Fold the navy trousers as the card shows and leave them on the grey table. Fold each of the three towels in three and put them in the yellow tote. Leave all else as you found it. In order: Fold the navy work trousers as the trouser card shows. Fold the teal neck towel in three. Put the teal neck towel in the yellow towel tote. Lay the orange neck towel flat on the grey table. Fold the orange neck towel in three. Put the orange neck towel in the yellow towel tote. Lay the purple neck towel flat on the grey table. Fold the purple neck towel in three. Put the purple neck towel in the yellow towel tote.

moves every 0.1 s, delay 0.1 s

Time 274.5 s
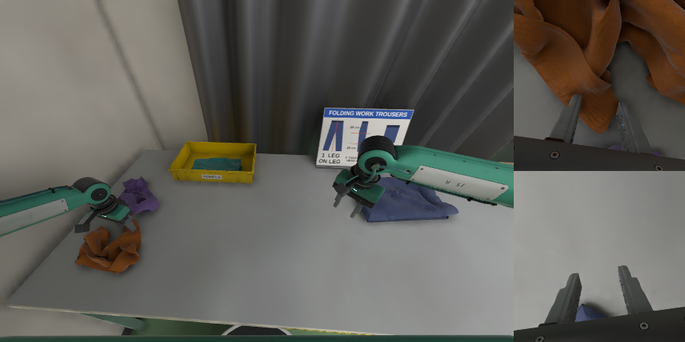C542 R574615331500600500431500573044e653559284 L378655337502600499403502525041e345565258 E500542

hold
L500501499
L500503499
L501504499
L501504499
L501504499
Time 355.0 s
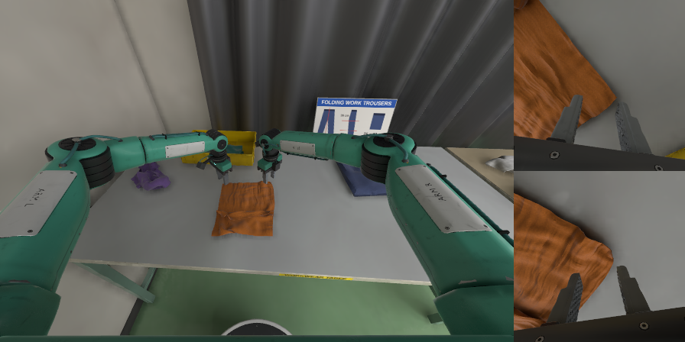C542 R519644393501600500569500573038e583563331 L464644390500600499435501576039e404562324 E500542

R502496476500487501500 L501496476501512500500
R502496472500485500500 L501496471500514500500
R502496470500483500500 L501496470500515500497e488495495
R503496469500483500500 L501496469500516501500
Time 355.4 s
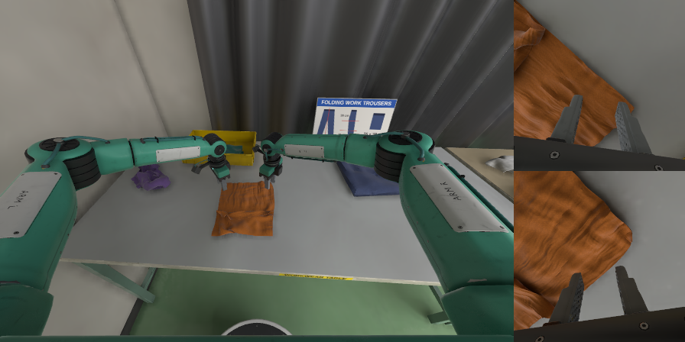C542 R520643383500600500553500585038e591560329 L465643380500600500450500587036e397560322 E500542

R503496469500483500497 L502496469500516500500
R502496470500483500497 L502496469500516500500
R502497470500482500500 L501496469500516500500
R502497469499482500500e507500498 L501496469499516500500e490496494
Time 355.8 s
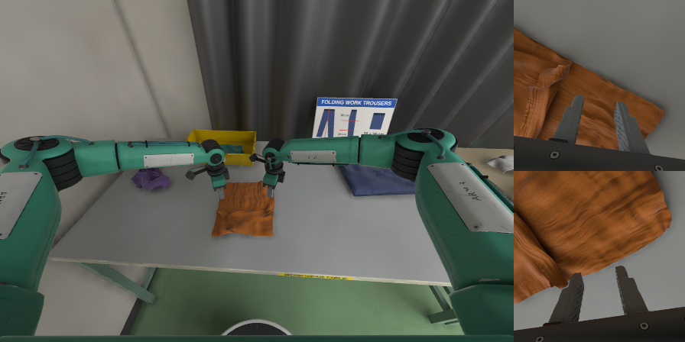C542 R521642370500600501529499596038e598558327 L465642367500600501472499596036e391558318 E500542

R502496469499483501500e511495496 L501497469500515500497e490495494
R502496471500484501500 L501497471500514500500e492496495
R503497475500486500500 L501497474500513500500
R502498481500490500500 L501498481500510500500
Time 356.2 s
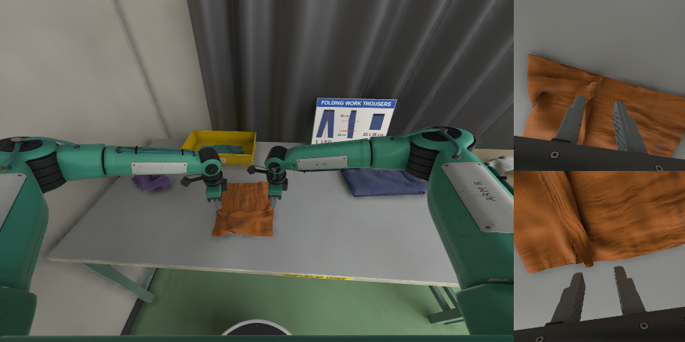C542 R522642357500600501503499600035e603556326 L466642354500600501496499600033e386557316 E500542

R501499488499493500500 L501499487499506500500
R500499494 L501499493499503500500
R500499497
L500499499
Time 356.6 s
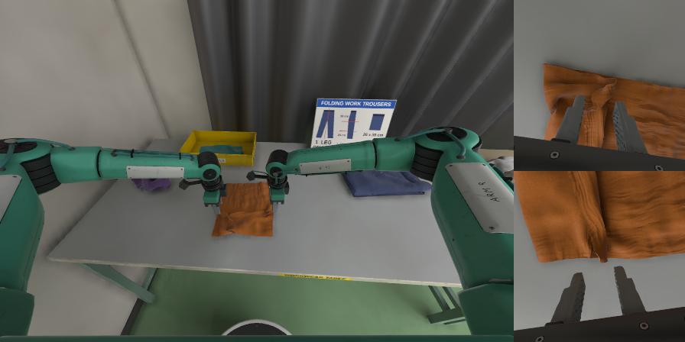C542 R522642355500600500499500600035e604556325 L466642352500600500500500600033e386557315 E500542

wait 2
L500499499500498500500
R500499500501501500500 L501499499500497500500
R500499500501502500500 L501499499500495500500
R500499500500502500500 L501499499500492501500
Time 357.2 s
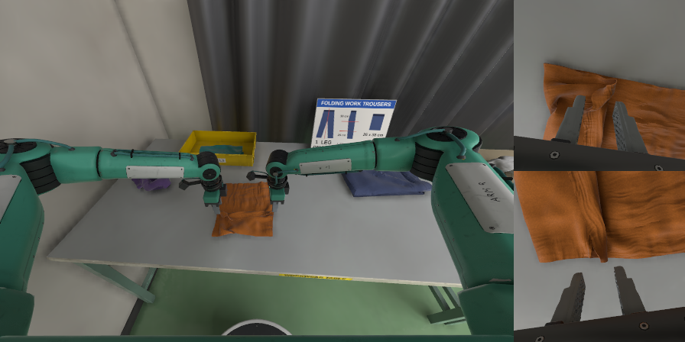C542 R522642355500600500500500600035e604556325 L466642352500600500495500600033e386557315 E500542

R500499500500503500500 L501499499500489501500
R500500500500504500500 L502499499501487500503
R500500500500505500500 L502500499501485500500
R500500500500505500500 L502500498500483500500
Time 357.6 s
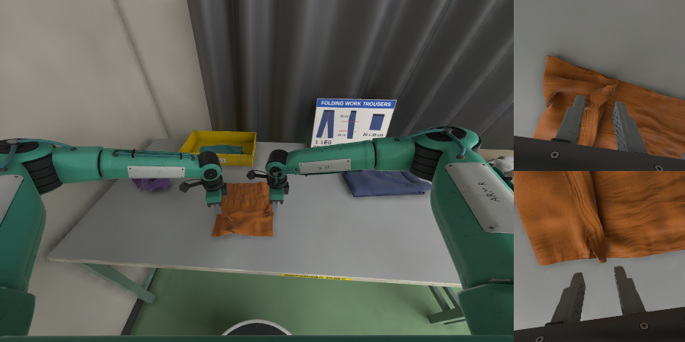C542 R521642355500600500506500600035e604556325 L466642352499600501476499597036e386558315 E500542

R500500500500505500500 L502500498500482500500
R500500500500506500497e497502501 L502500499500481500500e503499502
R500501500500506500500 L502501499500481500500
R500501500500505500500 L502500499500481500500
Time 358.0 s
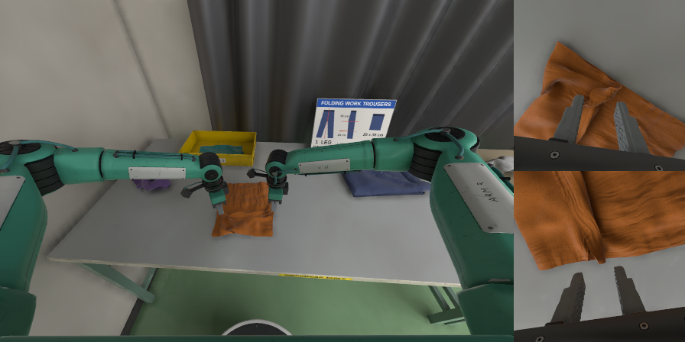C542 R521641356500600500514500599032e603556326 L467641352499600500453500588036e387557316 E500542

R500501500500505500500 L502501499500482500500
R499501499500506500500 L502502499500482500500
R500502499500506500500 L502502498500481500500
R500502500501506500500 L502501499500481500503e503502502
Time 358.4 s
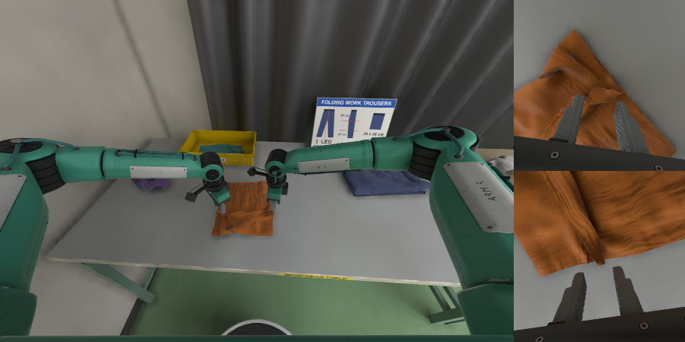C542 R521642356500600500523500597032e603556326 L468642351499600500428500569036e387558316 E500542

R500502500501505500500 L502502499501481500500
R499502500500505500500 L501502499501481500500
R499503500500506500500 L501503499500481500500
R499503499500506500500 L501502499500482500500e503502502
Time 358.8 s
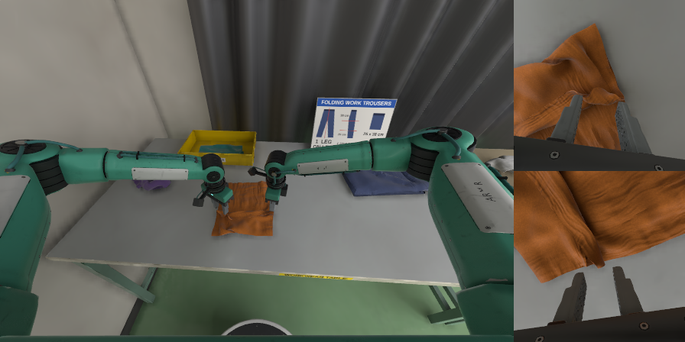C542 R521643357500600500530500595032e602557326 L468644351499600500413499549039e388559316 E500542

R500503499500505500500 L502503499500482500500
R500503499500505500500 L502503499500481500500
R500504499500505500500 L501503499500482500500
R499505499500505500500 L501504499500484500500
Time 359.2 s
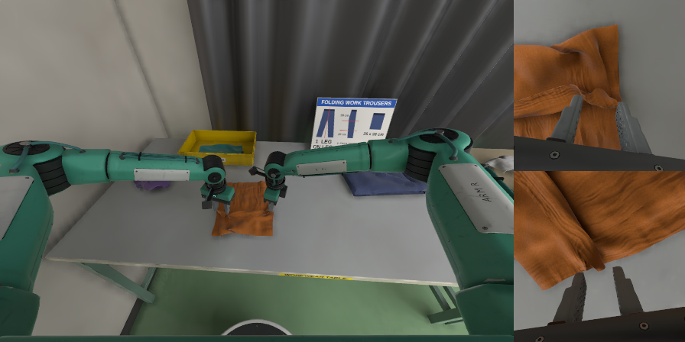C542 R520645357500600500537500593032e602558326 L469645351499600500403499523039e388560317 E500542

R499507499 L501507499500488500500
R499509499501502500500 L502510499500492500500
R500511499501502500500 L501511499501494500500e504506502
R500511499500502501500 L501511499501495500500e504505502
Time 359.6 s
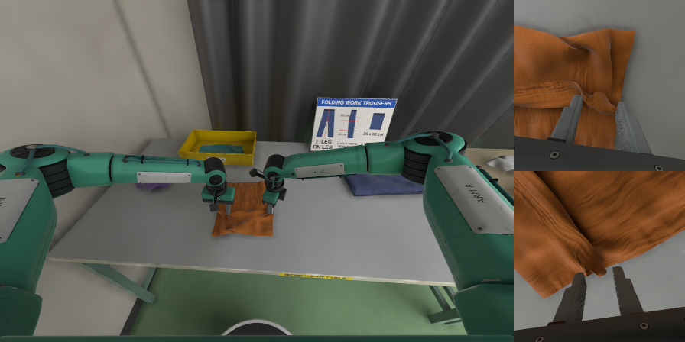C542 R520649357500600500542499591032e601560327 L469649351499600500400499507039e389563317 E500542

R500510499 L501509499500496500500e504506502
R500508499500501500500 L501508499500497500500e502506501
R500505499 L500505499500497499500e502503501
R500503499 L500503499e502503501
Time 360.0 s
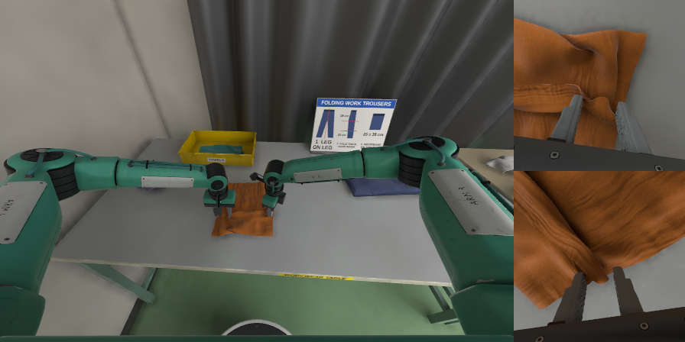C542 R520654357500600500543500590032e600563327 L469654351499600500400499501039e390565317 E500542

hold
R500499499
hold
hold
R500499499500500500494 L500499499500500501492
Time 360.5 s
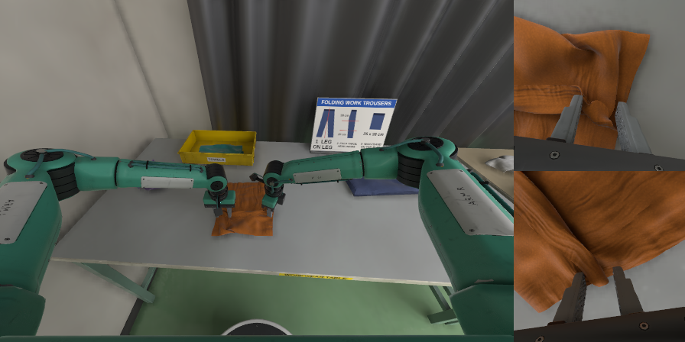C542 R520654357500600500543500590031e600563327 L469654351500600500400500500039e390565317 E500542

hold
hold
hold
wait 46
R501499499500500500493 L500499499500500500492
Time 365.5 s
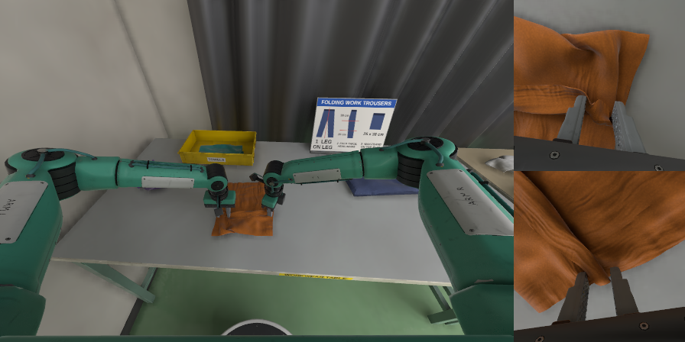C542 R520654357500600500543500590024e600563327 L469654351499600500400499500031e390565318 E500542

hold
hold
R500499499
R500499499500500500494 L500499499501500500492
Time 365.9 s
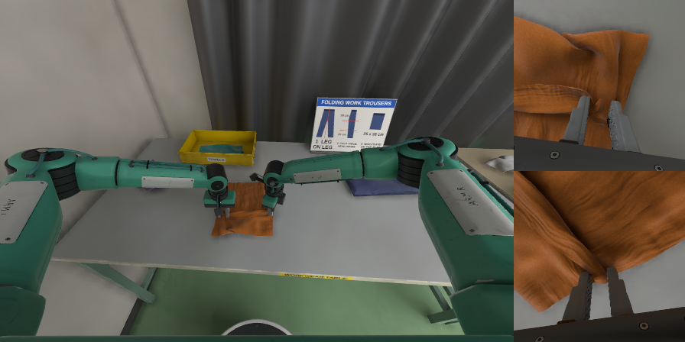C542 R520654357500600500543500590019e600563327 L469654351499600500400499500023e390565318 E500542

hold
hold
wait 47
R500499499500500500495 L501500499500500500494
hold
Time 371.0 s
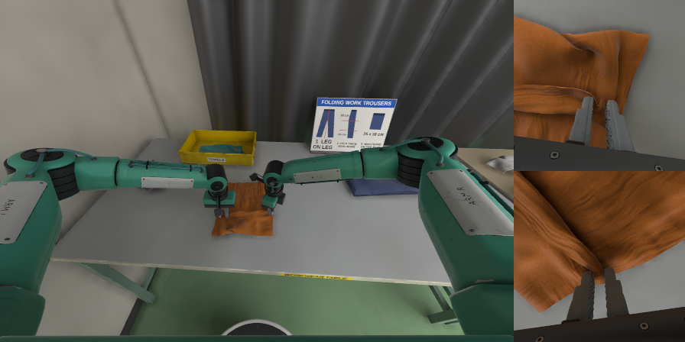C542 R520654357500600500543500590013e600563327 L469654351499600501400499500015e390565318 E500542

L500499499500500500497
hold
L500499499500500500505
hold
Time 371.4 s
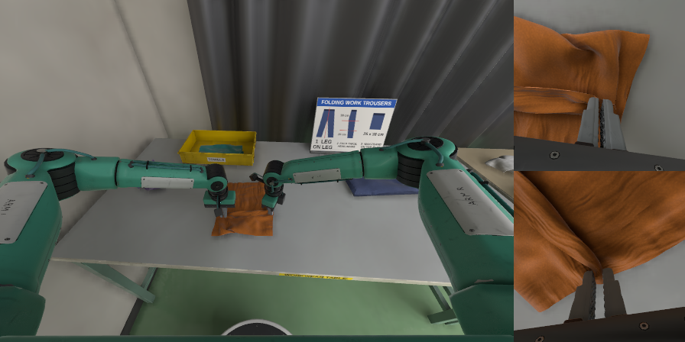C542 R520654357500600500543500590010e600563327 L469654351499600500400499500004e390565318 E500542

hold
hold
R500500499501500500495 L500499499500500500495
R500500499501500500495
R501499499
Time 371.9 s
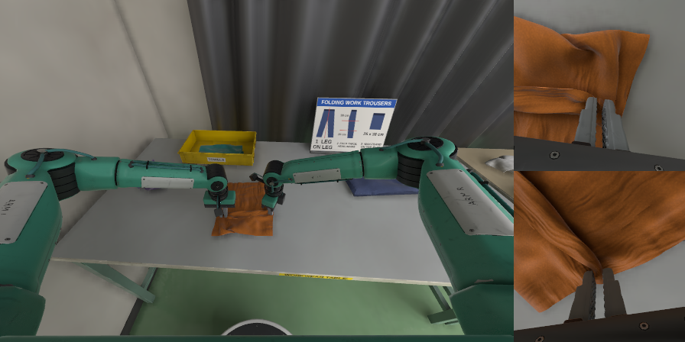C542 R520654357500600501543500590003e600563327 L469654351500600500400500500002e390565318 E500542

R501499499
hold
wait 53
R500497499 L500497499
R500495499 L500495499
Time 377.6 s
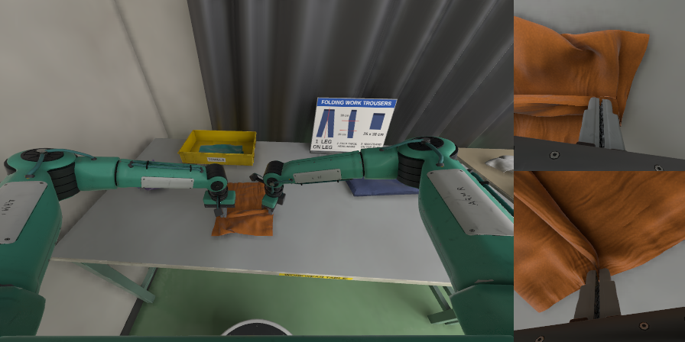C542 R520653357500600501543500590003e600563327 L469653351500600500400500500002e390565317 E500542

R501492498500499500500 L500492499
R501490498 L500489499
R501488498500499500500 L501486500
R500487498 L501485500
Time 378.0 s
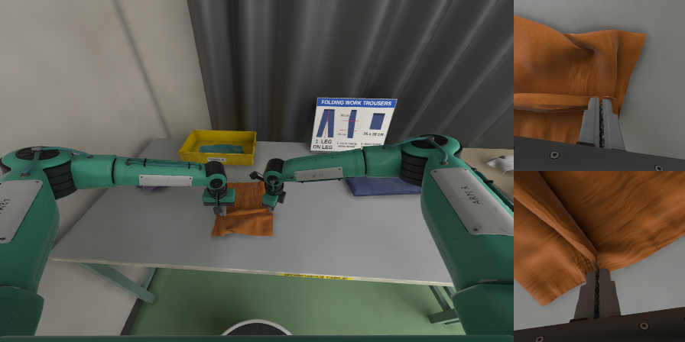C542 R520650356500600500542500591003e601561326 L469649351500600500400500500002e389563317 E500542

R500488499499499499500 L500486500
R500490499499498499500 L500489500
R500494499500498500500 L500493502
R501497500500498500500 L500497504500501500500
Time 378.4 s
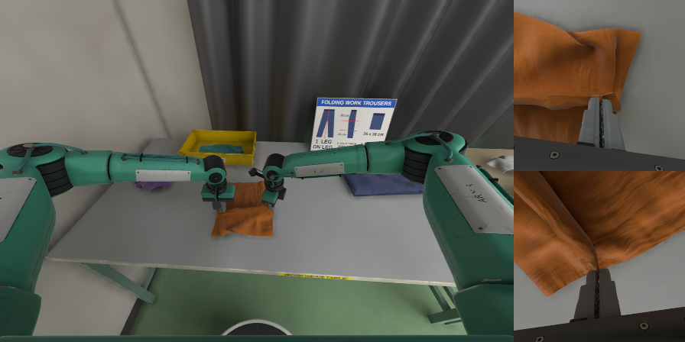C542 R520646356500600500540500592003e601559326 L469645352500600500400500500002e389561317 E500542

R501499502500497500500 L500499506500503500500
R500500504500497500500 L499501508500504500500
R500501505500497500500 L499501511500504500500
R500501506500497500500 L499501512500503500500
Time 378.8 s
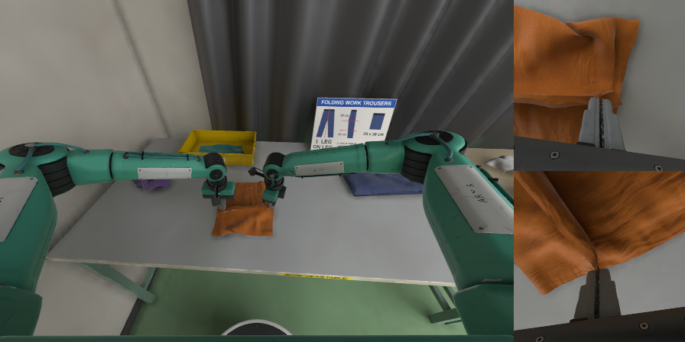C542 R520646358500600499536501593003e601559327 L469645356500600500400500505002e390561318 E500542

R501501505501497500500 L500502511500503500500e505501503
R501502504501498500500 L500503509500504500500e505500503
R501505504500498500500 L500505507501504500500
R500507503 L499508506501504500500
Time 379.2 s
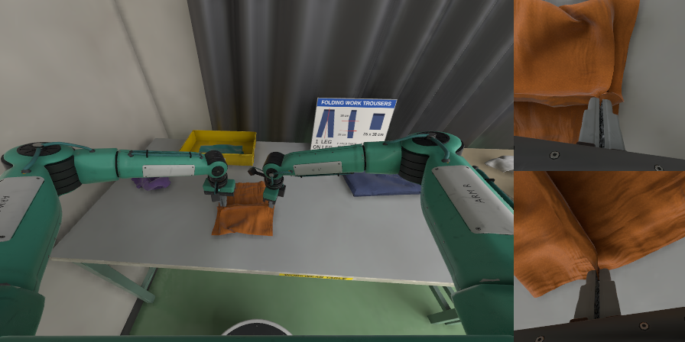C542 R520648360500600500533500594003e600560327 L469647361500600500401500510002e391562319 E500542

R500509503500499500500 L499510506500503500500
R500510503 L500512506500503500500
R500510502500499500500 L500511504500503500500
R500508501500498500500 L500509503
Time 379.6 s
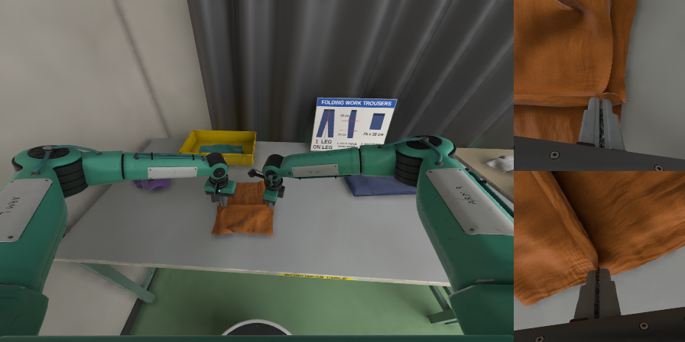C542 R520653362500600499531501595003e599563327 L469653363500600500401500515002e393565319 E500542

R500505501 L500506502500501500500
R501503500 L500504500
L500501499500501500500
R501500499
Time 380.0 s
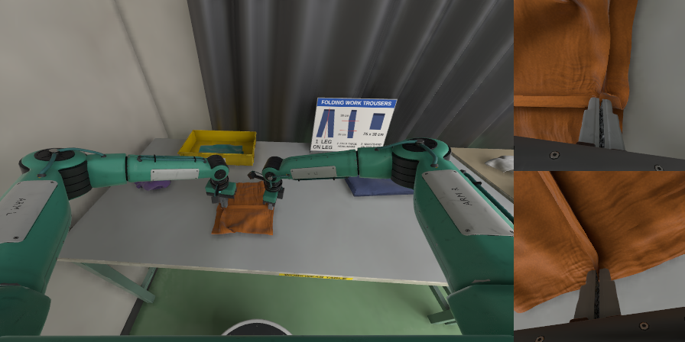C542 R520654362500600500530500595003e598564327 L469654364500600500401500516002e394566320 E500542

hold
hold
R500499499500500500512 L500499499500500500512
hold
hold
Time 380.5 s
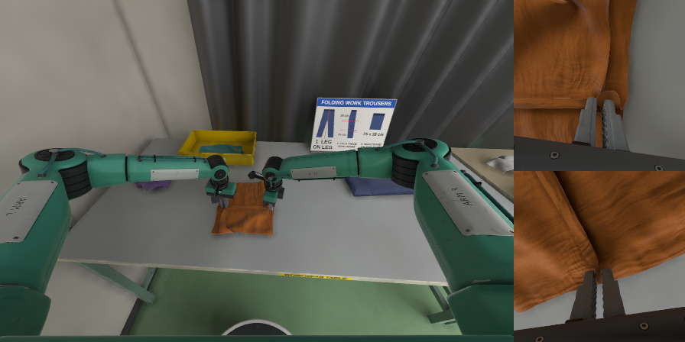C542 R520654362500600499530501595015e598564327 L468654364500600500401501516014e394566320 E500542

hold
R500498499501500500510 L500498499501500500510
hold
R501499499500500500500
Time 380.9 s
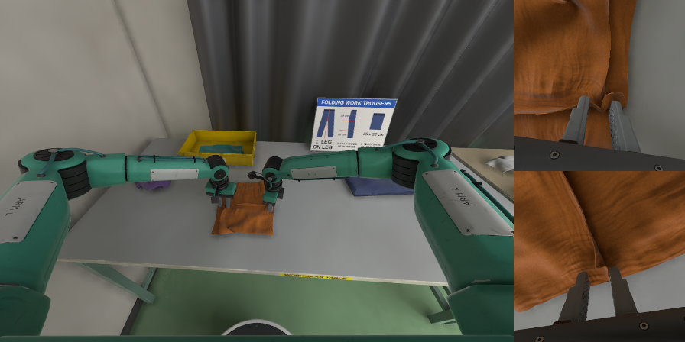C542 R520654362500600500530500595025e598564327 L468654364500600500401500516024e393566319 E500542

R501498499 L501497499
R500495500 L501495500
R500490500500501500500 L500489500500502501500
R500485500500502500500 L500485500500504501500
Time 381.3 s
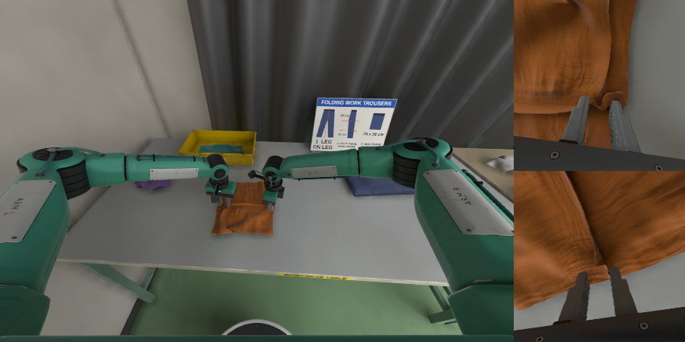C542 R520652362500600500531500595025e599563327 L468652364500600500402500517024e393565319 E500542

R500481502501504500500 L500481503500506500500e501490501
R500480506501506500505 L500480507500509500506e501489501
R500484512500509500500 L499484511500511500500e505493503
R500490517500511500509 L499491514500513500504
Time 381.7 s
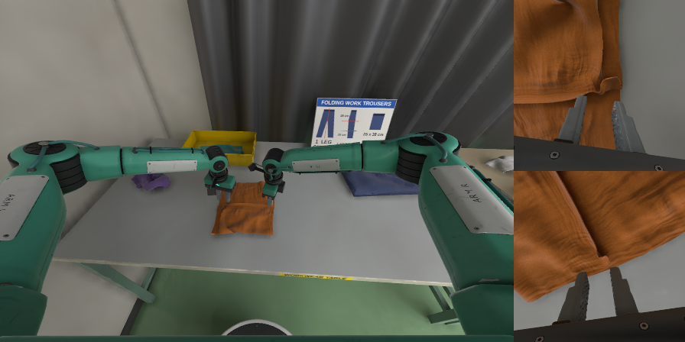C542 R520645367500600500541500591035e599560327 L468645368500600500405500532035e393561320 E500542

R499493523500512500500 L498493519500513500500
R500495527500512500505 L497495521500513500504
R500496529500512500500 L496496523501514500500
R499498529501512500500 L496497523501514500500
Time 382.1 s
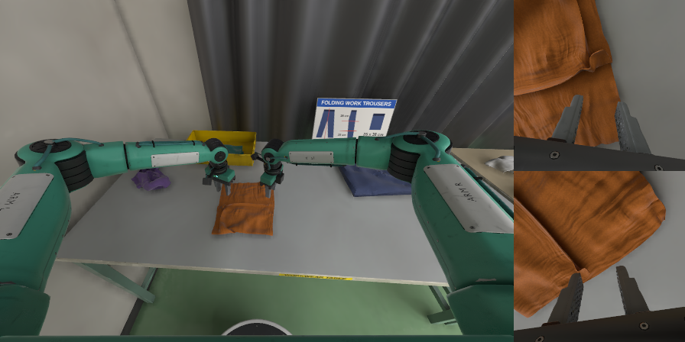C542 R519643377500600500555500583040e594560329 L467643376500600500412500548038e396562321 E500542

R498500529501512500500 L497499524500514501500
R498502528500510500500 L498501524500514501500
R498505527500509500500 L497505524501513500500e516505507
R498507525501508500500 L497507523501512500500
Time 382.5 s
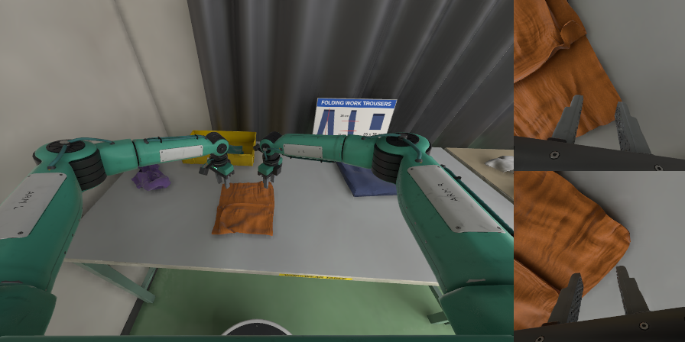C542 R519644390500600499568500574040e586563330 L465644387500600500424500565038e402563324 E500542

R498506520501506500500 L497506519500509500500
R499503513501504500500 L499504512500506500500
R500501506 L500501506501503500500
hold
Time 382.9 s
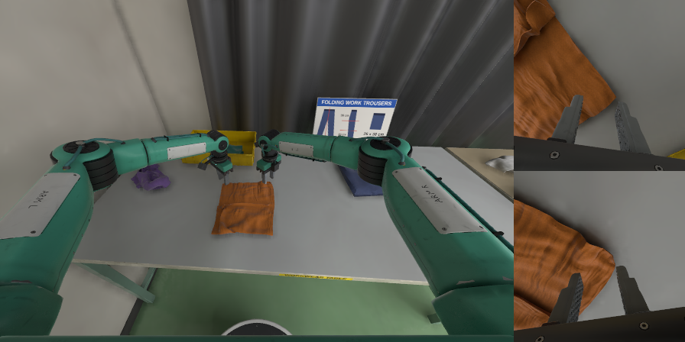C542 R518646396500600500573500569040e580566331 L465646393500600500431500573038e406565325 E500542

hold
hold
R501504499 L500505499
R500509499 L500510499500499500500
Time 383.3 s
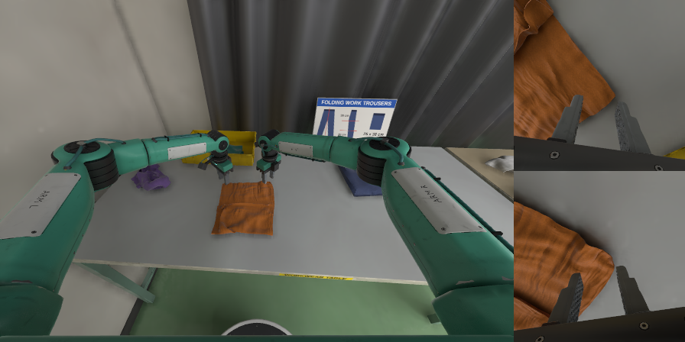C542 R518647396500600500572500569040e580566331 L465647394500600501431499573038e406565325 E500542

R500514499500499500500 L501515499500498500500
R500515500500498500500 L501516500500498500500
R500514500 L501515500
R500511499500499500500 L500511499500499500500
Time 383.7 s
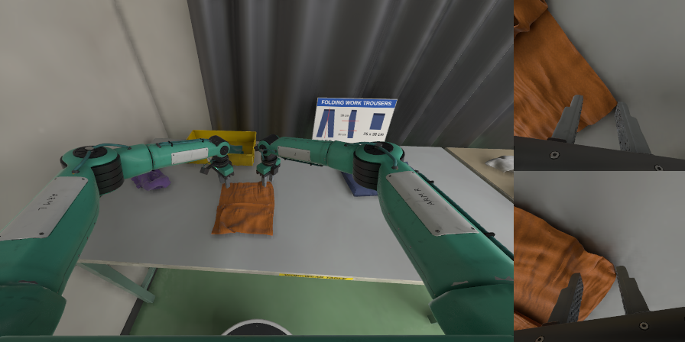C542 R518654397500600500571500570040e578570331 L465655394500600500430500571038e408570325 E500542

R501505499 L500505499
R501501498 L500501499500499500500
hold
hold
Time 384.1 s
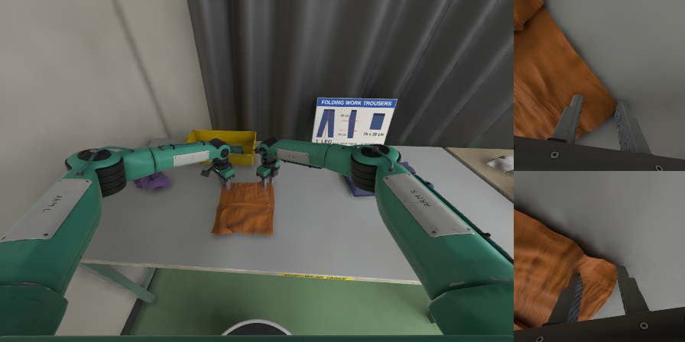C542 R518655397500600500571500571040e578571331 L465656394500600500429500570038e408571325 E500542

R500499499
hold
R500500499
R501501499 L501501499
R501502499 L501503499
R500503499 L500504499
R500504498 L500504499
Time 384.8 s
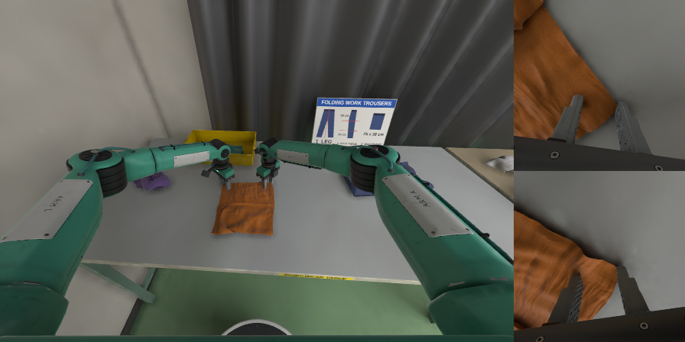C542 R518656397500600500571500571040e577572331 L465657394500600500429500570038e409572326 E500542

R500504498 L500504498500500500503
hold
hold
L500504499500500500497
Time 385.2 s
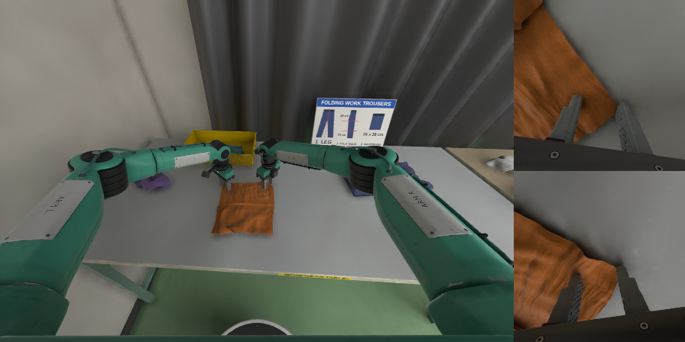C542 R518656397500600501571500571040e577573332 L465657394500600500429500570041e409572326 E500542

hold
hold
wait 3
R500504498500500500496 L500504498500500501497
hold
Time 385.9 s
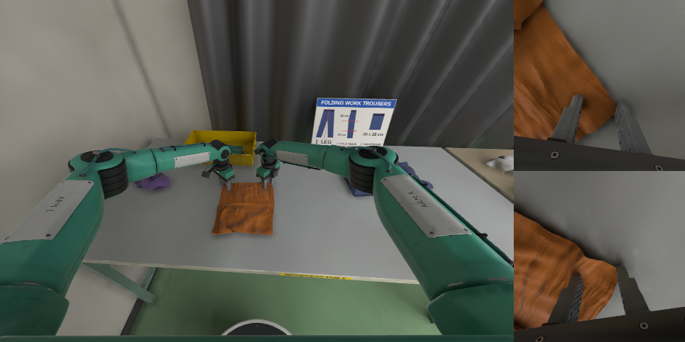C542 R518656398500600501571500571040e577572332 L465657395500600500429500570039e409572326 E500542

R500504498499500500495 L500503498500500500496
R499504497 L500503498
R499504497500500500496 L501503498500500500495
R499503497 L501504497
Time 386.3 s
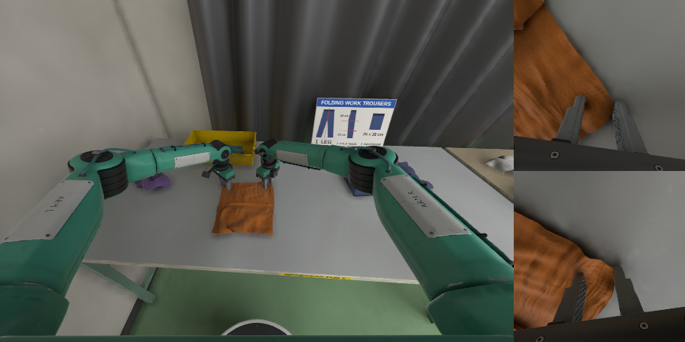C542 R518656397500600500571500571029e577572331 L465657394500600500429500570029e409572326 E500542

R499503497499500500495 L501504497500501500495
R498503496 L501503497
R498504496500500500495 L501503498499500500496
L501503497
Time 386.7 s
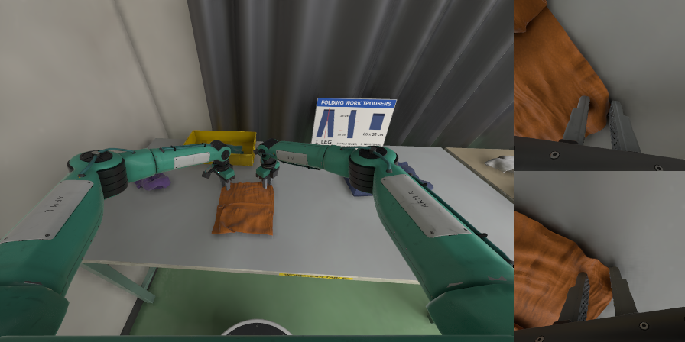C542 R517656397500600501571499570020e577572331 L466657394500600500429500570021e409572326 E500542

R499503497499499500496 L501504497500500501495
R498503496 L502504497
R498504496500500500495 L502503497500500500496
hold
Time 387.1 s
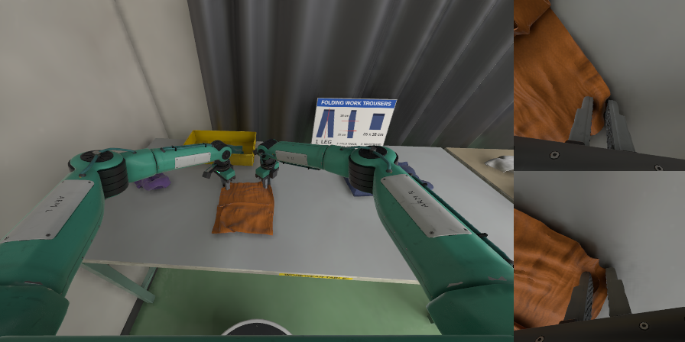C542 R517656396501600501571499571012e577572331 L466657393499600500429499570012e409572326 E500542

R499504496499500501497 L501504497500500500497
R498503496
R498503496499500500497 L501503497499500500497
R498504496
